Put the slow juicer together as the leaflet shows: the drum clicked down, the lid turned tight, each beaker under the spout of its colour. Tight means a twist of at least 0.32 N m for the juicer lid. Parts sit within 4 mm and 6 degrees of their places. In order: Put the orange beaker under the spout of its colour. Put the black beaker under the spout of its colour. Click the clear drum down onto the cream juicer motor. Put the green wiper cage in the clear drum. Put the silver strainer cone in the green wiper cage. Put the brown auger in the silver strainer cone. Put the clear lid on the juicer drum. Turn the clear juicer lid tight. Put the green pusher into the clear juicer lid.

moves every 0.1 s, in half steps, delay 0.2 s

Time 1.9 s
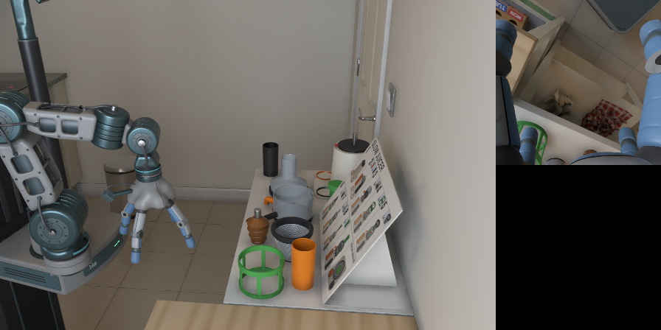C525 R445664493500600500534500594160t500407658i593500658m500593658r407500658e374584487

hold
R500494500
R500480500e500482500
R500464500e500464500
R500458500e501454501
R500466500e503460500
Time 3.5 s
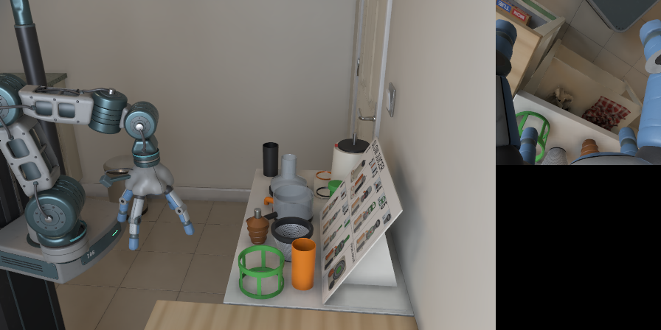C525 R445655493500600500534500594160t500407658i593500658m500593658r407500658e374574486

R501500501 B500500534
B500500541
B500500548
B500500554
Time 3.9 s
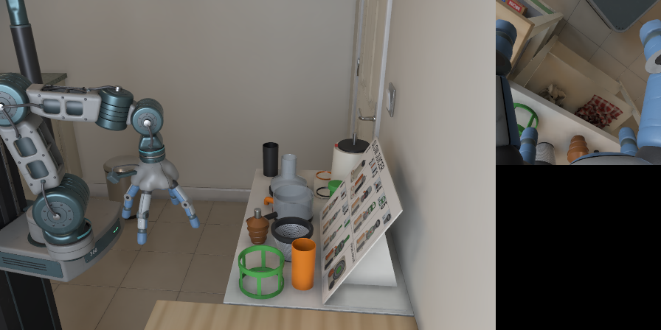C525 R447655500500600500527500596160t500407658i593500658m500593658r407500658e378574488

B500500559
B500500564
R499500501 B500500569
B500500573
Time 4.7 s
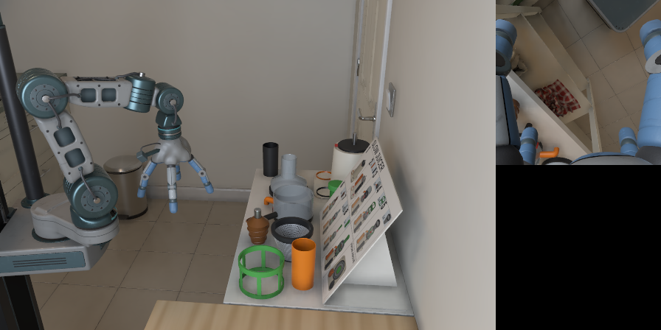C525 R451655537500600500489500599160t500407658i593500658m500593658r407500658e391574500

B500500582
B500500582
B500500581
B500500580
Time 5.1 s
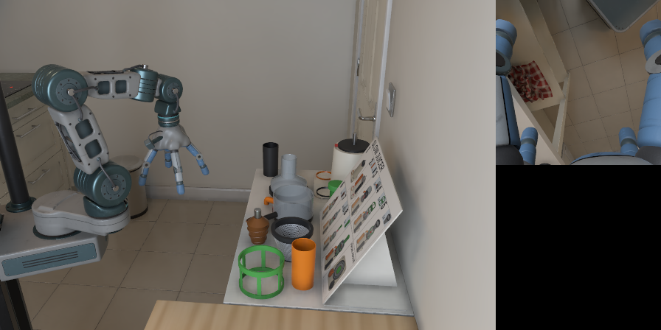C525 R446655560500600500464500593160t500407658i593500658m500593658r407500658e397574509

B500500577
B500500574
B500500570
B500500565
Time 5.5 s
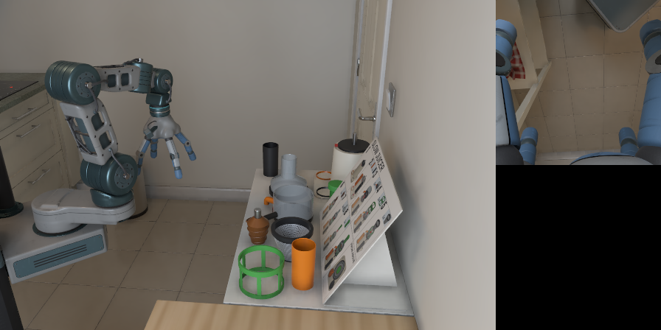C525 R436655582500600500443500582160t500407658i593500658m500593658r407500658e401574520

B500500559
B500500554
B500500548
B500500542
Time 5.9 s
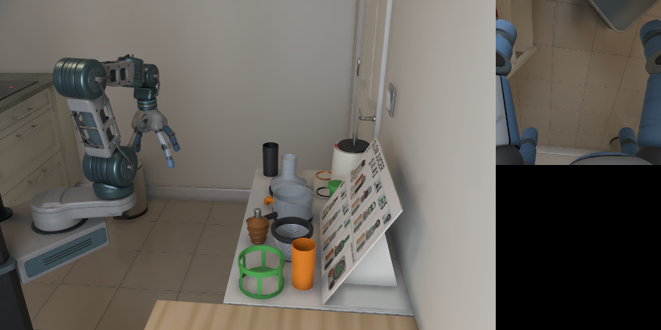C525 R423655597500600500427500569160t500407658i593500658m500593658r407500658e402574530

B500500534
B500500527
B500500519
R503500500 B500500512
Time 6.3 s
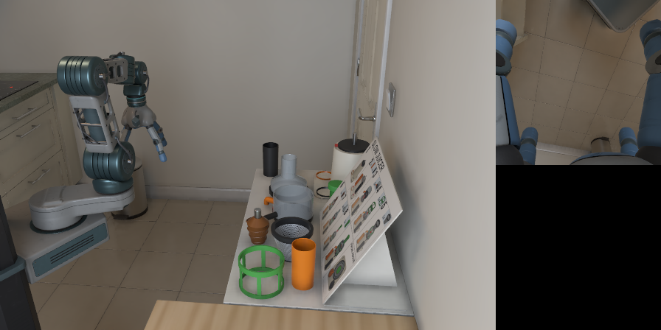C525 R414655605500600500419500558160t500407658i593500658m500593658r407500658e401574536

B500500505
B506500504
B517500507
B529501512
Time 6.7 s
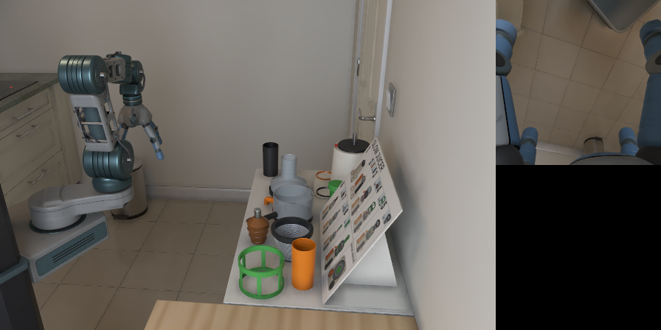C525 R411655608500600500416500555160t500407658i593500658m500593658r407500658e401574538

B539501517
B548501520
B555501523
B561502527
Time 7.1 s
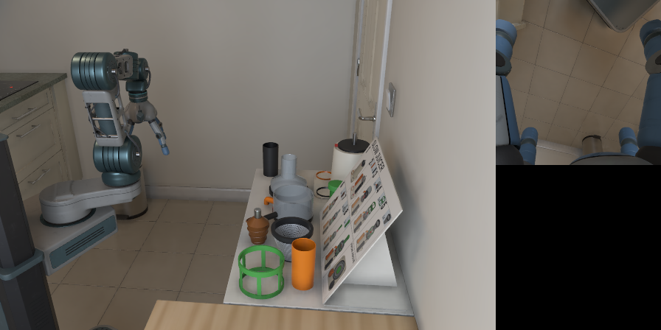C525 R414655619500600500415500552160t500407658i593500658m500593658r407500658e407574549

R499500501 B564502528
B564502527
B562502525
B558501524
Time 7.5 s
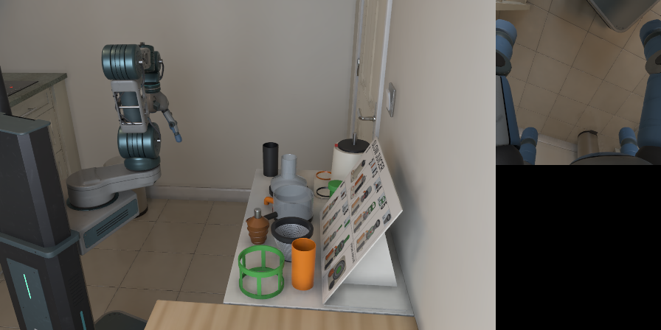C525 R420655646500600500411500545160t500407658i593500658m500593658r407500658e418574576

B552501521
B543501519
R500498497 B533501515
B523500509
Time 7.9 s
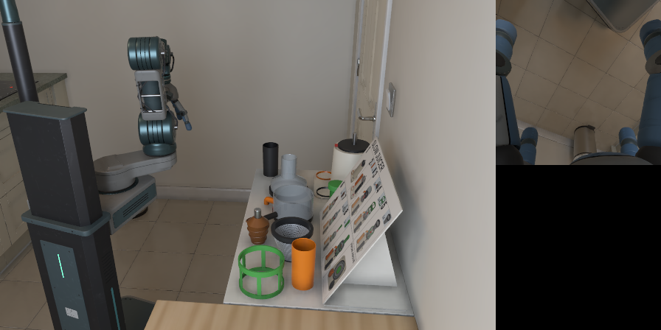C525 R425655673500600500408500538160t500407658i593500658m500593658r407500658e428574603

B511500503
B503500499
B502500493
B504500484
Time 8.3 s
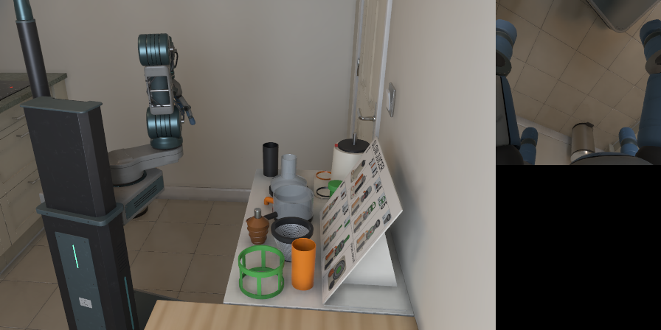C525 R426655684500600500406500535160t500407658i593500658m500593658r407500658e431574614

B507500475
B509500468
R501500499 B511500461
B513500454
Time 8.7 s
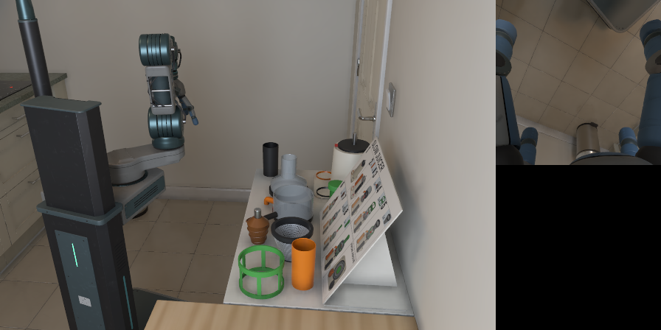C525 R430655684500600500408500539160t500407658i593500658m500593658r407500658e433575613

B516500447
R501500501 B517499441
B518499435
R501500499 B520499431
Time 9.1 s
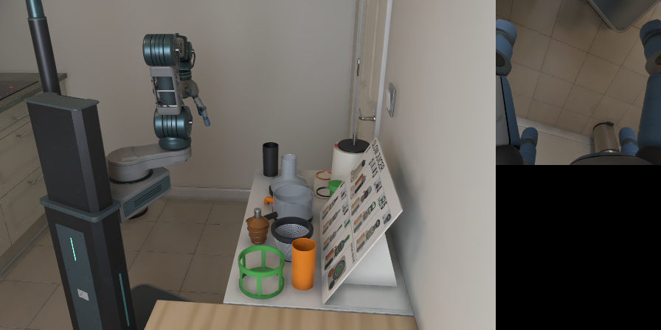C525 R444655683500600500414500551160t500407658i593500658m500593658r407500658e437575612

B522499427
B522499423
B523498419
B524498417
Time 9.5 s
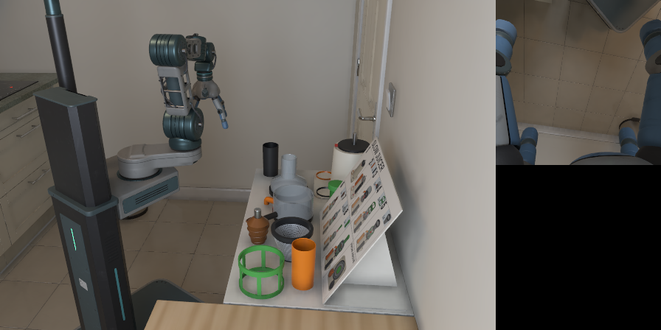C525 R465655677500600500426500568160t500407658i593500658m500593658r407500658e444575610

B524498416
B524498417
B524498416
B524498417
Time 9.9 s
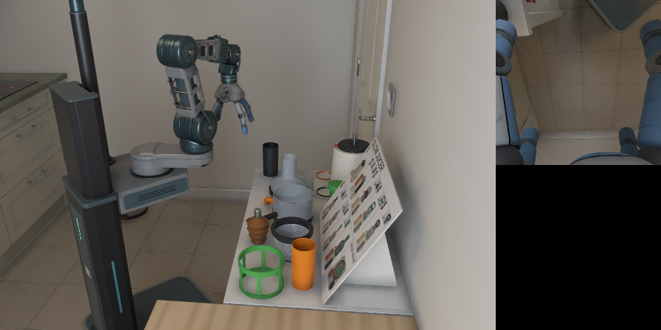C525 R488655665500600500445500584160t500407658i593500658m500593658r407500658e451575605

B523498419
B523498422
B522498426
B521498430
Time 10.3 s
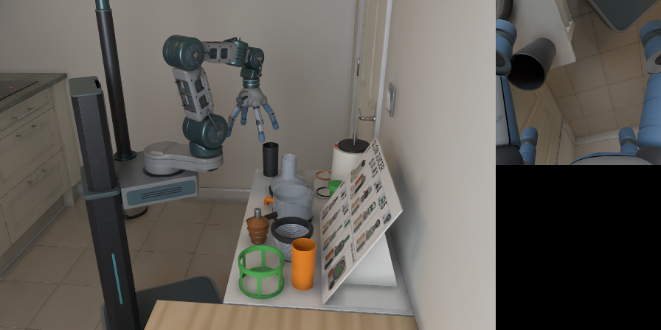C525 R507655648500600500468500595160t500407658i593500658m500593658r407500658e456574599

B519498434
B518498440
B517498446
B515499452
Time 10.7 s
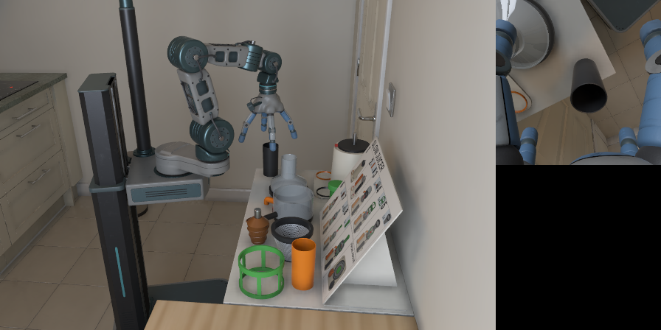C525 R520655629500600500489500599160t500407658i593500658m500593658r407500658e459574592

B512499458
B510499465
B508499471
R501500501 B507499479
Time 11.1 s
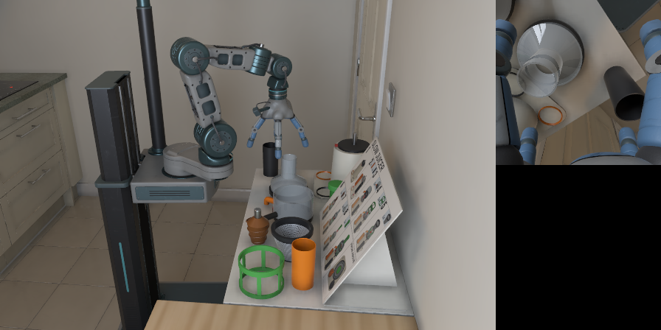C525 R527655614500600500505500600160t500407658i593500658m500593658r407500658e461574587

B504499486
R500500503 B502499494
hold
hold
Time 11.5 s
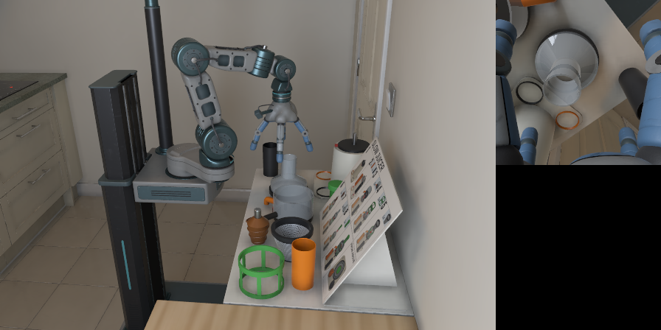C525 R529655607500600500512500599160t500407658i593500658m500593658r407500658e462574585

hold
hold
R501500482 B500500500
R504498459500502500500t500506500i494500500m500494500r506500500
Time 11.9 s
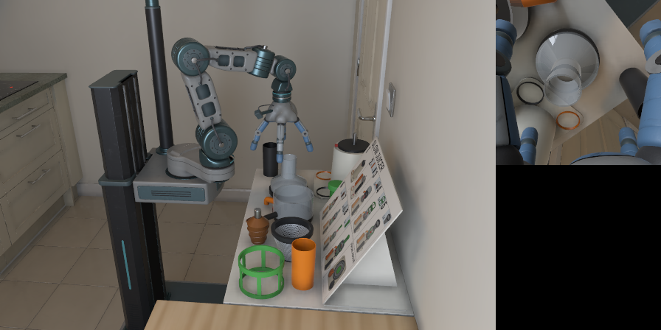C525 R529655607500600500512500599160t500407658i593500658m500593658r407500658e462574585

R504496429t500512500i488500500m500488500r512500500
R505496408500504500500t500512500
R509494395t500511499i489500499m500489499r511500499
R511492391500504500500t500511500i489500500m500489500r511500500
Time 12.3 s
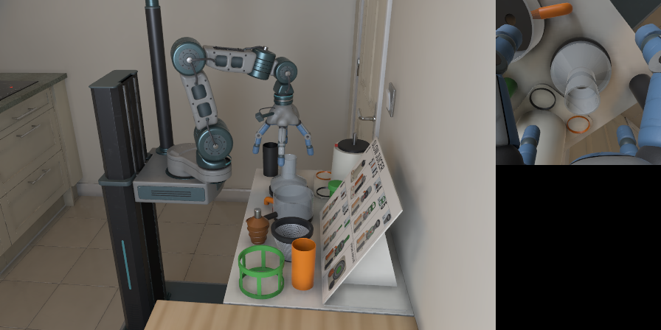C525 R530654597500600500513500599151t500415658i585500658m500586658r415500658e460574585

R512492389499504499500t500511500i489500500m500489500r511500500
R512492389499504499500t500512500i488500500m500488500r512500500
R514490388497504500500t500511500i489500500m500489500r511500500
R515490389497504500500t500511500i489500500m500489500r511500500
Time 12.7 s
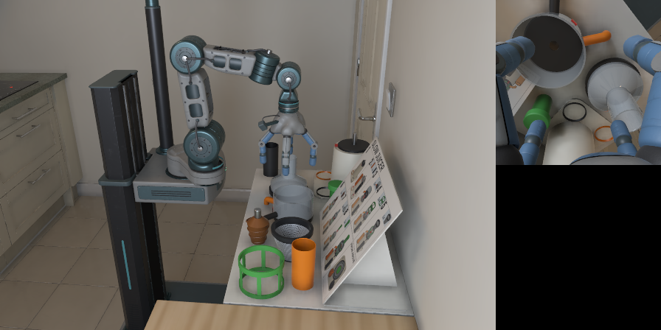C525 R532653574500600501515499599125t500429658i573500658m500573658r427500658e462573585

R515492389497504500500t500512500i489500500m500489500r511500500
R515492389499504499500t500512500i489500500m500489500r511500500
R514492391499504499500t500510500i488500500m500488500r512500500
R514492391t500505500i490500500m500490500r510500500
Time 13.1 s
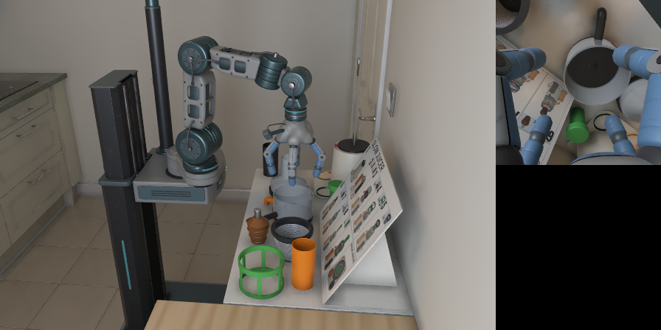C525 R535651550500600501518499598098t500443658i560500658m500560658r440500658e469573580

R512494389497504500500t500503500i495500500m500495500r505500500
R509496390
R506500390499504499500t500506499i494500499m500494499r507500499
R504502390499504499500t500502499i496500499m500496499r504500499
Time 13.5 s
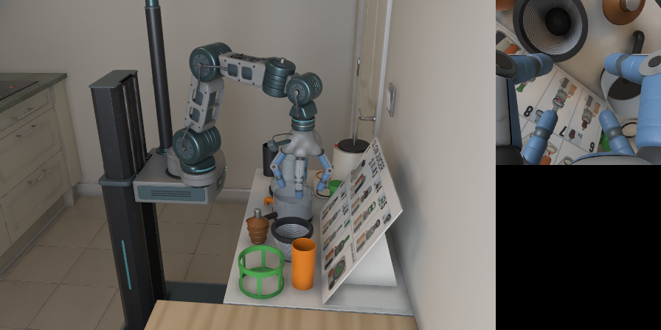C525 R537649526499600501520499598081t500450658i550500658m500550658r450500658e479576570

R498506390499504499500t500499500i499500500m500499500r501500500
R494510391499504499500t500498500
R490512396497504500500
R488514405497504500500
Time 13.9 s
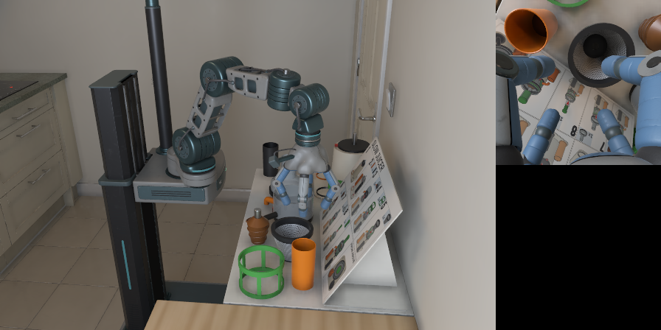C525 R537650503500600501523499597076t500452657i547500657m500547657r453500657e486582556

R492512431
R494510455
R497504477
hold
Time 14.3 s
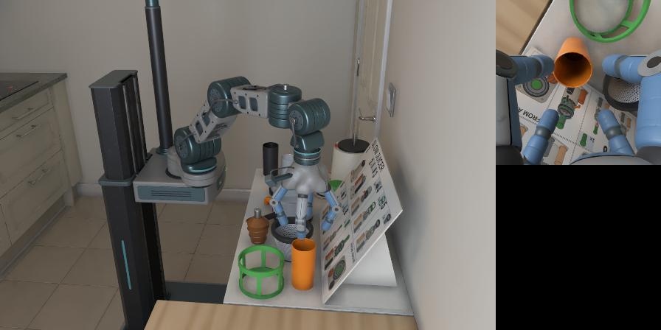C525 R534653485500600500525500597077t500452657i548500658m500548658r452500658e491593544

hold
hold
hold
R501514501
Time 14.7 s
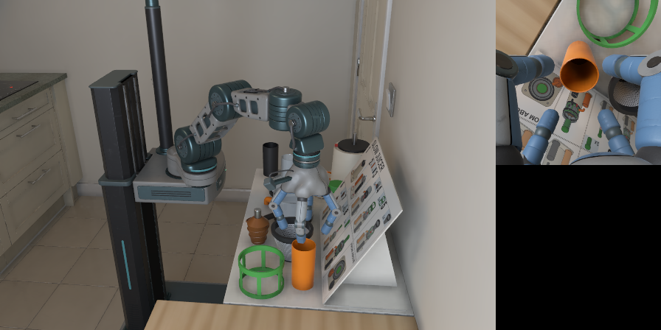C525 R534653483500600500525500597077t500452657i548500658m500548658r452500658e492595542

R501528501
R501540501
R499544501
R500548503
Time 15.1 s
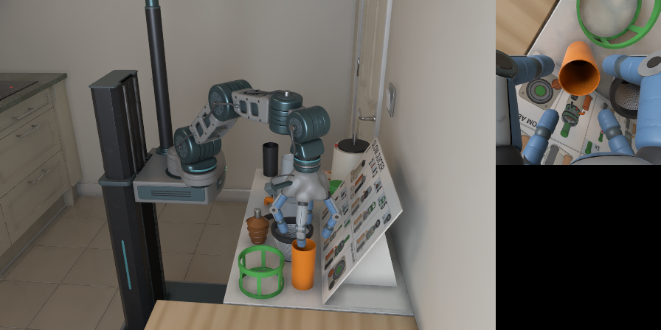C525 R534657483500600500525500597077t500452657i548500658m500548658r452500658e492594542

R501546501
R501540501e494508492
R500530500t500505501i494500500m500494500r506500500e494508492
R497516500t500511501i488500500m500488500r512500500
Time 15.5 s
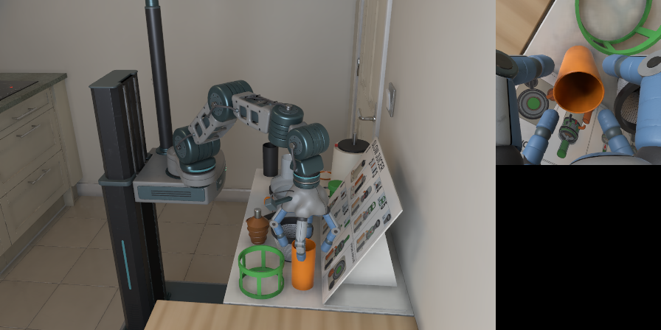C525 R535667484500600500525500597077t500452657i548500658m500548658r452500658e492595542

R500506500t500512500i488500500m500488500r512500500
Rt500513500i487500500m500487500r513500500
Rt500502499i497500499m500497499r503500499
R500500500t500505498i492500497m500492497r507500497
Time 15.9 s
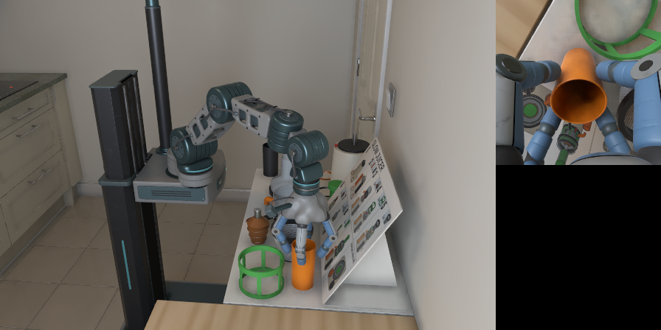C525 R534670484500600500525500597056t500463658i538500658m500538658r462500658e491596541

Rt500509496i486500494m500485494r513500494
R500496500t500513495i481500493m500481493r518500493
R500480500t500512496
R501462501
R501436504i483500494
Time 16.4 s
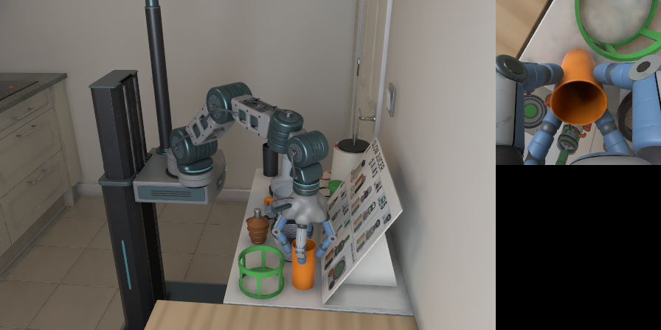C525 R534670484500600500525500597052t500465657i536500657m500536657r465500657e491596541

R503416508500498500500
R507404521500496500500
R513404535501494501500e505492515
R518416556501494501500e503484525
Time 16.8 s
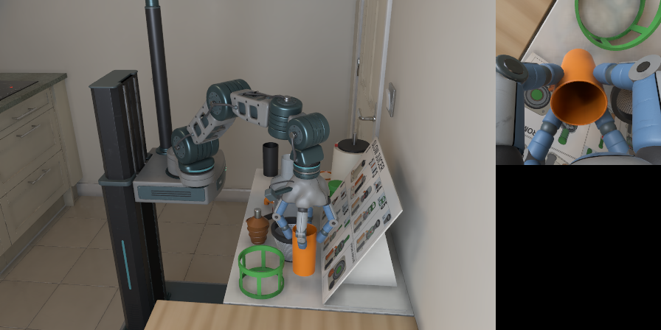C525 R535658484500600500525500597051t500465657i535500657m500536657r466500656e491594542

R523432575501494501500e499470541
R527452590e494460555
R527470599500496500500e487460560
R525486604500494500500e483460564
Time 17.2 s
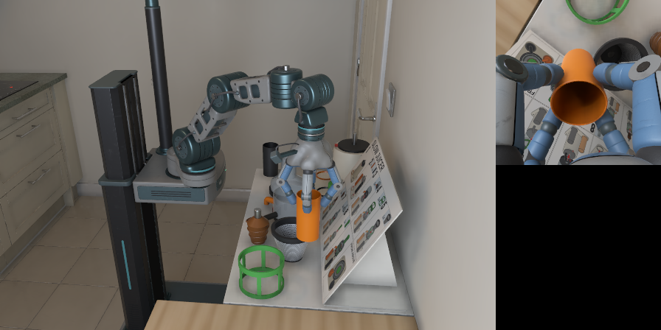C525 R538640495500600500521500598051t500465657i535500657m500536657r466500656e491589548

R523492606501494501500e486464567
R520496606501494501500e487466568
R516498607
R510498607500496500500
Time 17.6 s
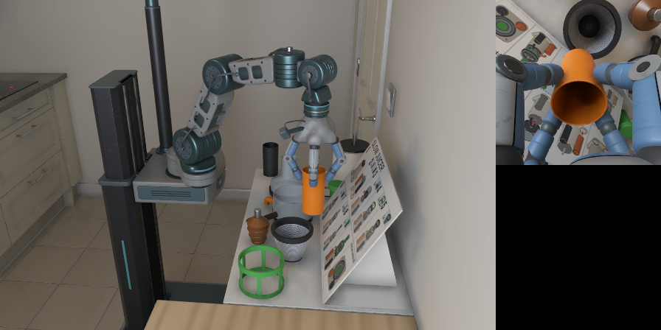C525 R544635517500600500517500599051t500465657i535500657m500536657r466500656e488581562

R509496606500494500500
R508492607501494501500
R508492607501494501500
R505492607
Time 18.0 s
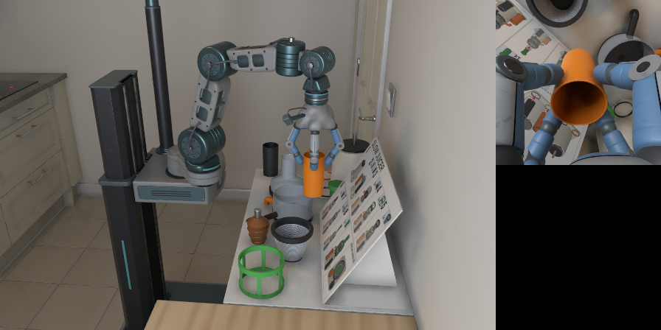C525 R546635540500600500514500599051t500465657i535500657m500536657r466500656e483575574

R503492606500496500500
R503492606500494500500r516500495
R505492607501494501500
R505492607501494501500
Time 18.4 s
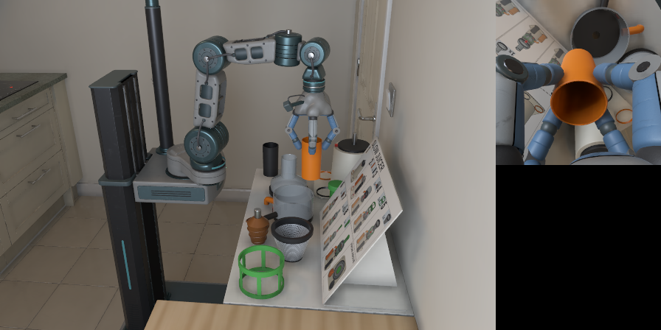C525 R547634562500600499510501599051t500465657i535500657m500536657r466500656e478573583

R508494607501494501500
R510496607
R515500606500496500500
R519504604500494500500
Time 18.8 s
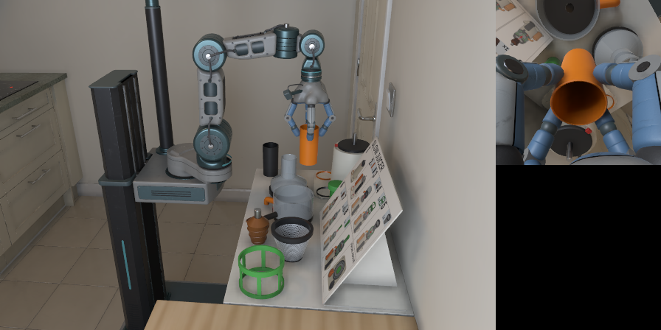C525 R548632585500600500506500600051t500465657i535500657m500536657r466500657e477573589

R526510603501494499500
R537520597501494499500
R544530590501494501500
R554544580501494501500
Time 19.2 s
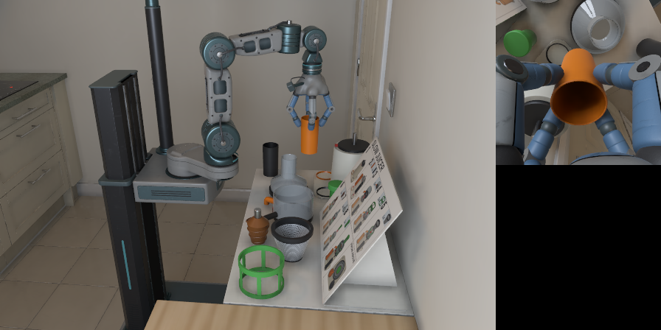C525 R552633608500600500503500600051t500465657i535500657m500536657r466500657e482573594

R555556567
R552566550501496499500
R543572536500496497500
R531572519500496497500
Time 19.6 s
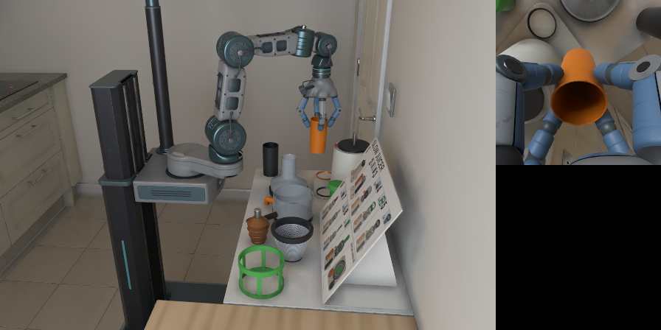C525 R563642625499600500499500600051t500465657i535500657m500536657r466500657e495574602

R521566510501496499500
R511552503501498499500
R504538499
R500520500
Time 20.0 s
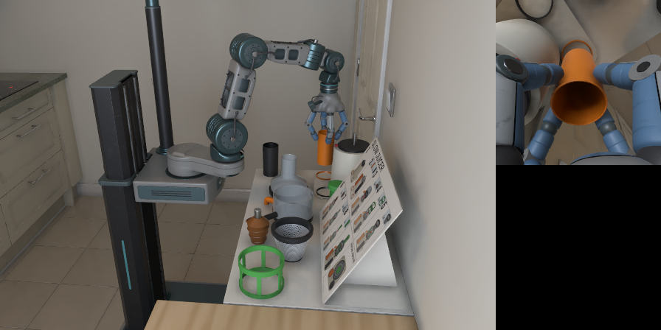C525 R570657631499600500496500600051t500465657i535500657m500536657r466500657e504576607

hold
R500500497
hold
hold
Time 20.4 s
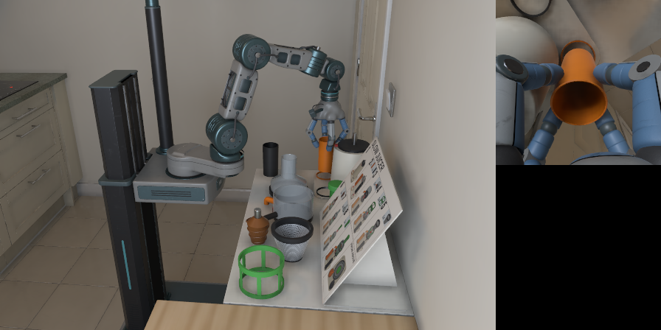C525 R571662631500600500496500600051t500465657i535500657m500536657r466500657e506577607

hold
R499514499
R499526496
R500530497
